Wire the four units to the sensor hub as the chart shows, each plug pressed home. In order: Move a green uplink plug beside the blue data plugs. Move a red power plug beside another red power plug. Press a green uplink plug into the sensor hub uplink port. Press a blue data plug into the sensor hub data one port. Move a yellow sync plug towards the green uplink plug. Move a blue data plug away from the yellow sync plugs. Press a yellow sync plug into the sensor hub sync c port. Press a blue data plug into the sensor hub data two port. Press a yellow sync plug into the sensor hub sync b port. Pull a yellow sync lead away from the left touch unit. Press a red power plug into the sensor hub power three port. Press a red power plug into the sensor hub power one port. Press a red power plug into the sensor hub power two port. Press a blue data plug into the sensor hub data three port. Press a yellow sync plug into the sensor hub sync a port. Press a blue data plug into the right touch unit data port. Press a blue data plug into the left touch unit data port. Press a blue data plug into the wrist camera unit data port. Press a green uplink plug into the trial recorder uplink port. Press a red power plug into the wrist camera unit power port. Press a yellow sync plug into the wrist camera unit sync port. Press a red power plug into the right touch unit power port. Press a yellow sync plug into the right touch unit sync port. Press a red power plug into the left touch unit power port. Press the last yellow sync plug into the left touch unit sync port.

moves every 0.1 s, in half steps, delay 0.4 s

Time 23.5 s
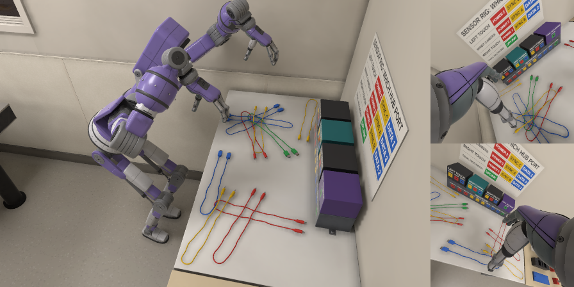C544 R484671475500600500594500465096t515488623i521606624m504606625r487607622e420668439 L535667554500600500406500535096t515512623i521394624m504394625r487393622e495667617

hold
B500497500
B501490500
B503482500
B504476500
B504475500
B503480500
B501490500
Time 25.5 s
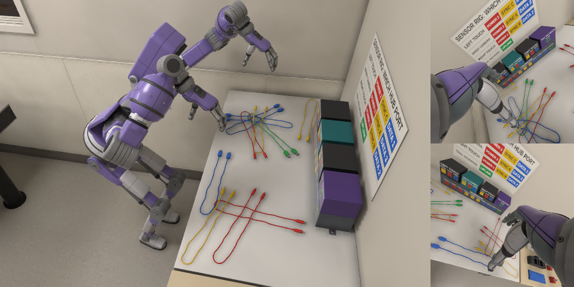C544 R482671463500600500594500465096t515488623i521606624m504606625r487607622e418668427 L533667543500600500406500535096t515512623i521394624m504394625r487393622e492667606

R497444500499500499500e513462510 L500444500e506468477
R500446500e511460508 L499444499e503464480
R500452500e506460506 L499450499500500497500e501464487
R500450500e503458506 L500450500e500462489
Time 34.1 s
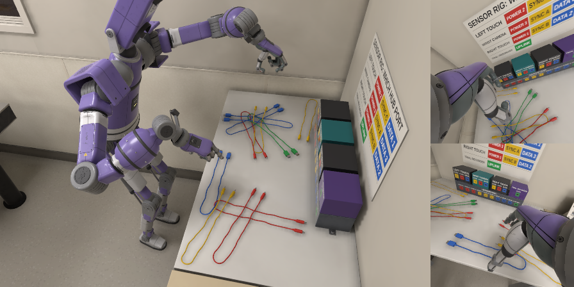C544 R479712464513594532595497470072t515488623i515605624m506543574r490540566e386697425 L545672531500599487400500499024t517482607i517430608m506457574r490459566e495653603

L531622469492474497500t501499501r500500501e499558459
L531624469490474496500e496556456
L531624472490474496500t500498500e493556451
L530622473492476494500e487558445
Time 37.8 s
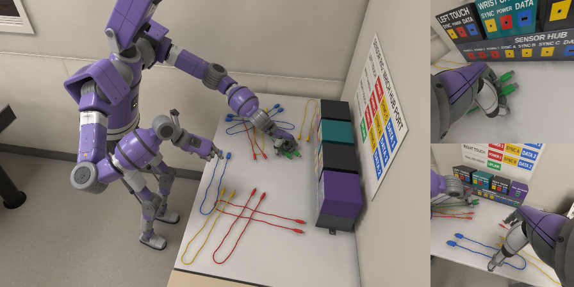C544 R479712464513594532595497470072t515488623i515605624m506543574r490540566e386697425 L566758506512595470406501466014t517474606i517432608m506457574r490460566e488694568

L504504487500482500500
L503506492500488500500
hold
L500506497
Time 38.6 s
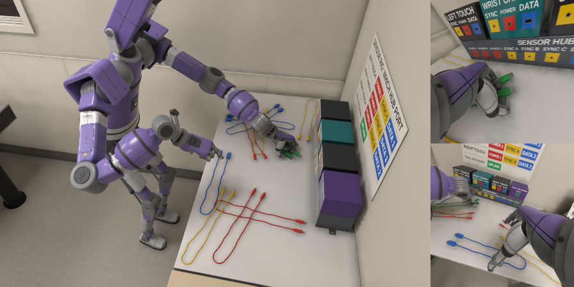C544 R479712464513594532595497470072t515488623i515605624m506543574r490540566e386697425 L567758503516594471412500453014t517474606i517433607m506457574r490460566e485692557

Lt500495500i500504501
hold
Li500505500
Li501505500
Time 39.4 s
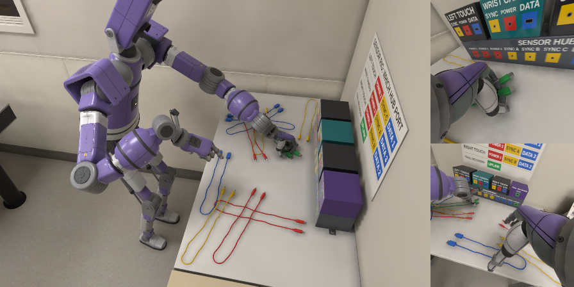C544 R479712464513594532595497470072t515488623i515605624m506543574r490540566e386697425 L567758504516594471412501452008t517469606i518436608m506457574r490460566e485692557

Lt502487493i503513492m500500497r500500497
Lt503479487i505519486
Lt503477487i504520486m500500497r500500497
Lt502476486i503522485m500500497r500500497
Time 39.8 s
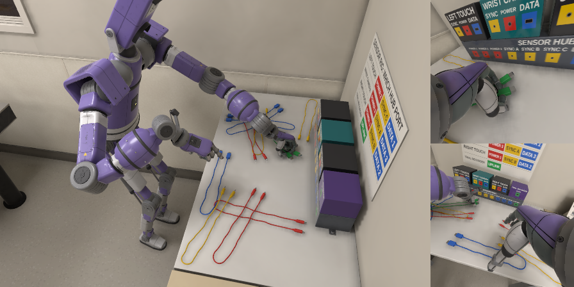C544 R479712464513594532595497470072t515488623i515605624m506543574r490540566e386697425 L567758504516594471412501452005t517468607i518440609m506457574r490460566e485692557

Lm500500497
Lt502476485m500500497r500500497
L500498500m500500497r500500497
L499488501
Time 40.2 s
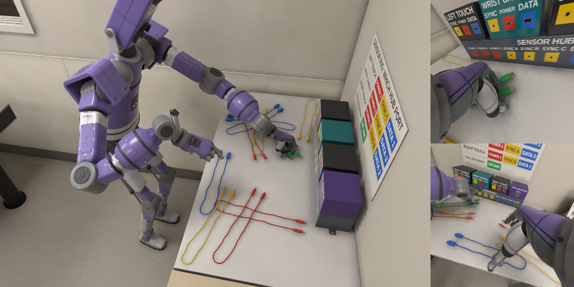C544 R479712464513594532595497470072t515488623i515605624m506543574r490540566e386697425 L567758503516594471412501453004t518468606i518440608m506457571r490460563e485692556

L499464501500502500500m500500497r500499497e520486534
L496438504500506500500e528476551
L477430509500514500500e533478578
L452440514500524500500m500499498r499499499
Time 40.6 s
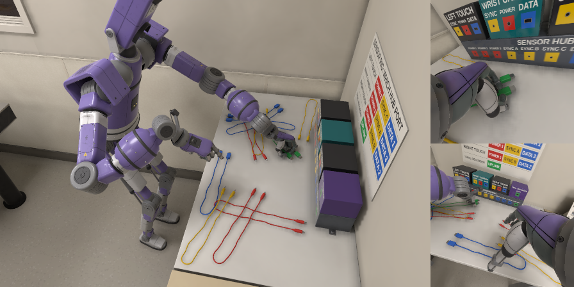C544 R479712464513594532595497470072t515488623i515605624m506543574r490540566e386697425 L567758503516594471412500453004t518467607i519440608m506457567r490459559e485692557

L429454523501532501500
L408466530501538501500
L390482534500540503500e499500617
L383494536500540503500e492498607
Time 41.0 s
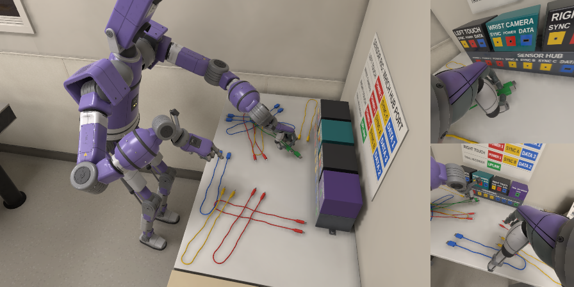C544 R479712464513594532595497470072t515488623i515605624m506543574r490540566e386697425 L562744505514594470408501461004t518467607i519440609m506456564r490458557e492688573

L380498536500542503500e485498600
L378502534500542503500e480498591
R500500500499500499500 L378502534500542503500e476496583
L377504536500544503500e473494578
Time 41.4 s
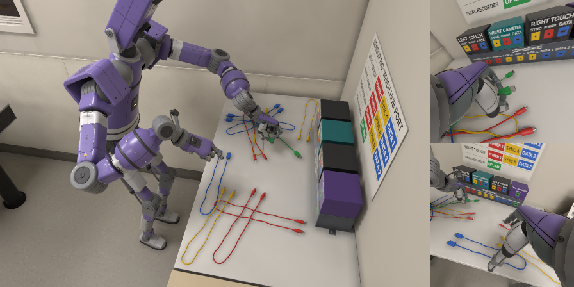C544 R479712464513594532596497470072t515488623i515605624m506543574r490540566e386697425 L544739510507594468401501483004t518467607i519440609m506456563r489458556e493688591

L383506536500544503500e472492571
L387516534501546501500e470494567
L398526531501546501500e470496558
L429540523500540503500e476500541
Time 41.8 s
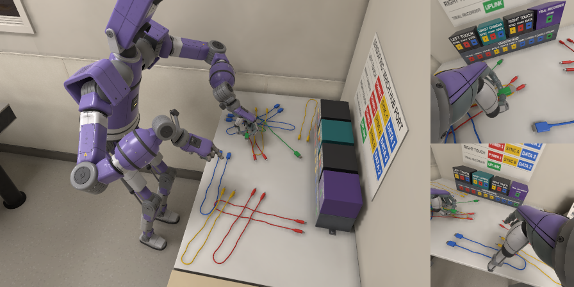C544 R479712464513594531595496471072t515488623i515605624m506543574r490540566e386697425 L516739518496595468401501516004t518467607i519440609m506456563r489458556e488688614

L469550511499532501500
L500544503499520501500
L511530500500510500500
hold
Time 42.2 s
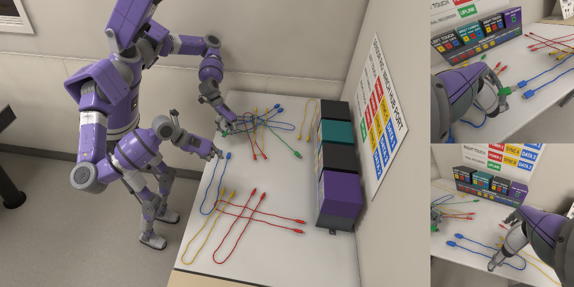C544 R479712464513594531595496471072t515488623i515605624m506543574r490540566e386697425 L497743524487595471410501543004t518467607i519440609m506456563r489458556e483687623

L501504499
hold
hold
L500506500
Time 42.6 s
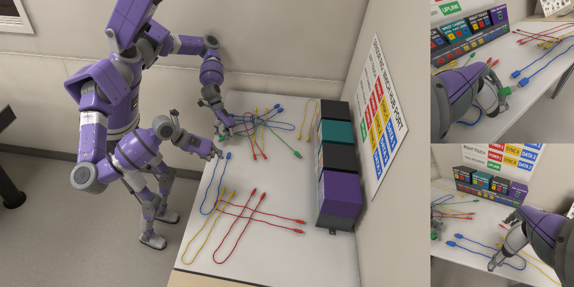C544 R479712464513594531595496470072t515488623i515605624m506543574r490540566e386697425 L496751525483595473416501554004t518467607i519440609m506456563r489458556e481688626

L500514500
L500522500
L500526500
L500524500
L500520500
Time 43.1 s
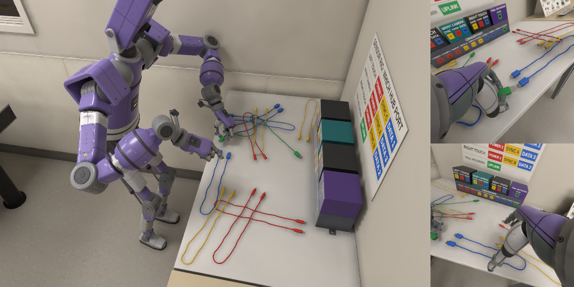C544 R479712464513594531595496471072t515488623i515605624m506543574r490540566e386697425 L496751525484595472415501553004t518467607i519440609m506456563r489458556e481688626

L500512500
L500508500
hold
hold
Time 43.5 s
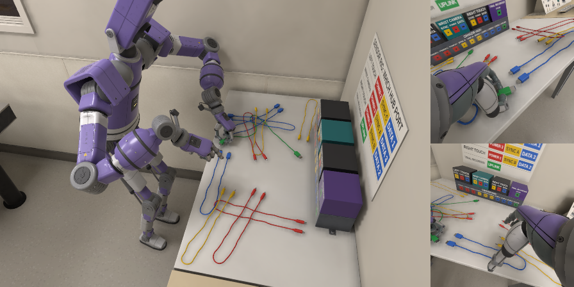C544 R479712464513594531595496470072t515488623i515605624m506543574r490540566e386697425 L496756525483595472415501553004t518467607i519440609m506456563r489458556e480691625

hold
Lt501487493i502513493
Lt499500500i500501500
Lt500501500i500499500
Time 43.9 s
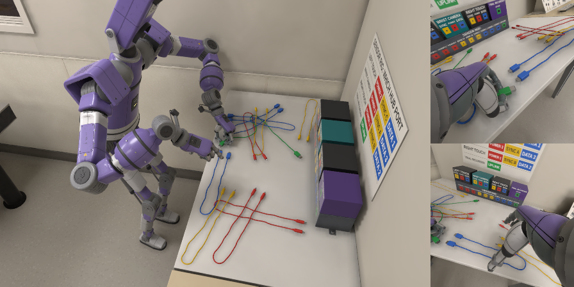C544 R479712464513594531595496470072t515488623i515605624m506543574r490540566e386697425 L496758525484595472415501553004t518467607i519440609m506456563r489458556e480692625

Lt500502500i500498500
Lt500503500i500498500
Lt500503500i500497500
Lt499506500i499493499m500501504r500501504
L500500500i499495499m500501507r501502506
Lt499502499m500502507r501502506
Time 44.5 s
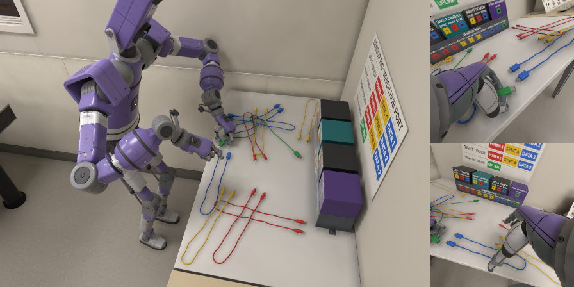C544 R479712464513594531595496470072t515488623i515605624m506543574r490540566e386697425 L496758525484595472415501553007t518469607i518438609m506456563r489458556e480692625

Lm500500506r500501506
Lt500499500m500500504r500500504
Lm500499503r500500503
L500496500
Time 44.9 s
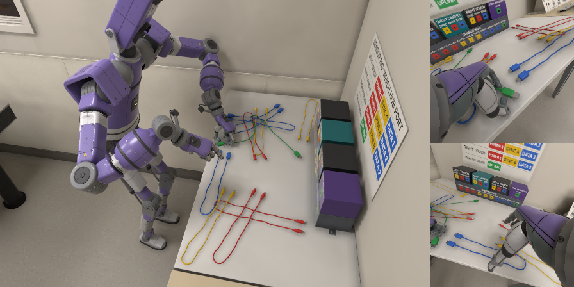C544 R479712464513594531595496470072t515488623i515605624m506543574r490540566e386697425 L496758525483595472415501553015t517475607i517432608m506457569r490460561e480692625

L501486501
L503470506m500500501
L507454510501500501500
L510446516e506458517
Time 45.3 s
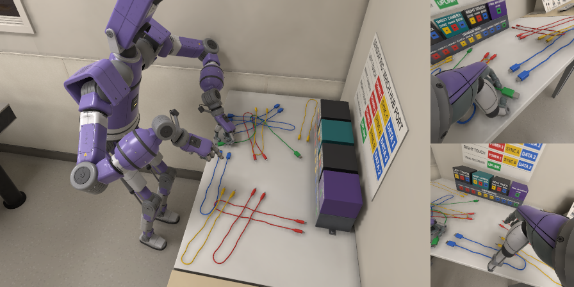C544 R479712464513594531595496470072t515488623i515605624m506543574r490540566e386697425 L496758525483595472415501553014t517474607i517432608m506457573r490460566e480692625

L514446520
L511462517
L504482510500502503500
hold
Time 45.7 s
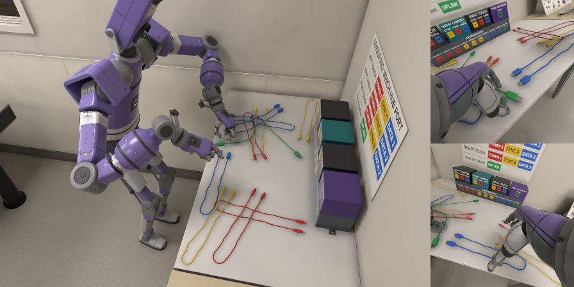C544 R479712464513594531595496471072t515488623i515605624m506543574r490540566e386697425 L497751526483595473415500553014t517474607i517432608m506457574r490460566e480689626

hold
hold
L500492500500488500500
L500484500500476500500
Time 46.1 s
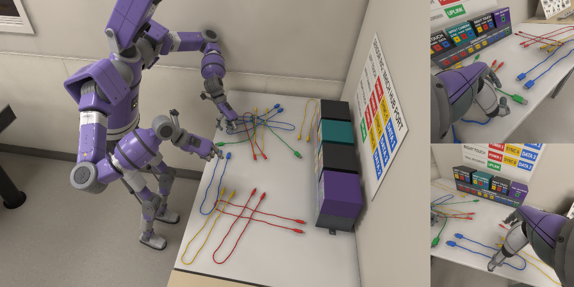C544 R479712464513594531595496470072t515488623i515605624m506543574r490540566e386697425 L498744529482595473416499554014t517474607i517432608m506457574r490460566e480682630

L499474499500464500500
L497468500500454500500
L497464500500448500500
L497462500501444499500e523514458
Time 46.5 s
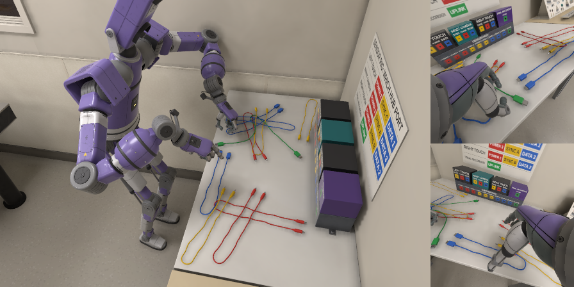C544 R479712464513594531595496471072t515488623i515605624m506543574r490540566e386697425 L499742529484595472412499547014t517474607i517432608m506457574r490460566e480683629

L499462499501446499500e527512448
L499462499501446499500e528514441
L499468499500452500500e524514442
L499474499500460500500e520510446
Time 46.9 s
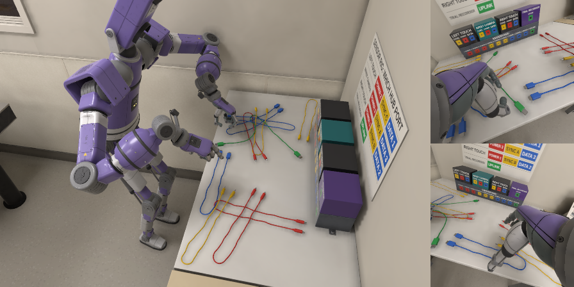C544 R479712464513594531595496470072t515488623i515605624m506543574r490540566e386697425 L499735530495594468401499513014t517474607i517432608m506457574r490460566e483686624

L499480499501472499500
L499486499503480500500
L499494499501490501500
hold
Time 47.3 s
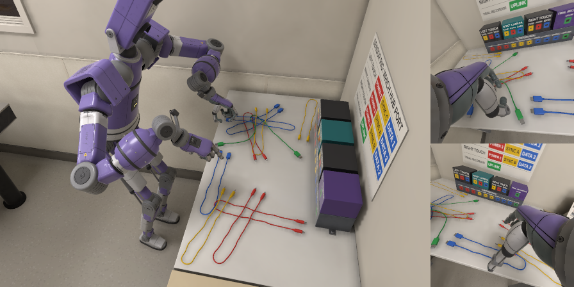C544 R479712464513594531595496471072t515488623i515605624m506543574r490540566e386697425 L499729529505594467402499482014t517474607i517432608m506457574r490460566e487688616

L500500500500500500500
hold
hold
L499500499501502501500
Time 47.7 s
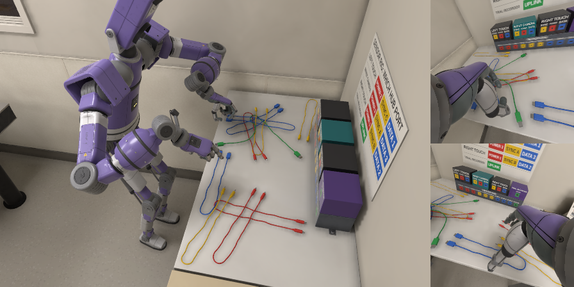C544 R479712464513594531595496470072t515488623i515605624m506543574r490540566e386697425 L499727529509595469405500470014t517474607i517432608m506457574r490460566e489689609

L497502500503506503500
L496502499503512506500e492510508
L493502499504518510500e487520513
L492502500507526513500e484522516
L492500500507532513500e482522518
L492496503507538513500e476526524
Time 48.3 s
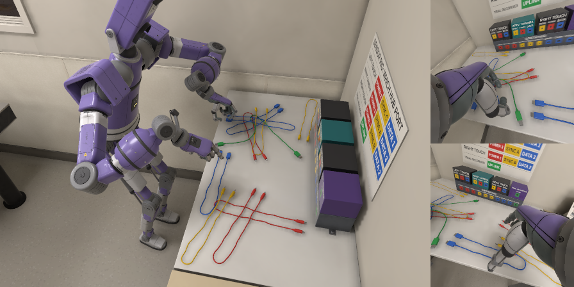C544 R479712464513594531595496470072t515488623i515605624m506543574r490540566e386697425 L498727529507595470404499473014t517474607i517432608m506457574r490460566e489689609

L493494504506544511500e473528527
L496490510503548508500e470528533
L500486514500550506500e468526535
L504482521499554501500e463526537
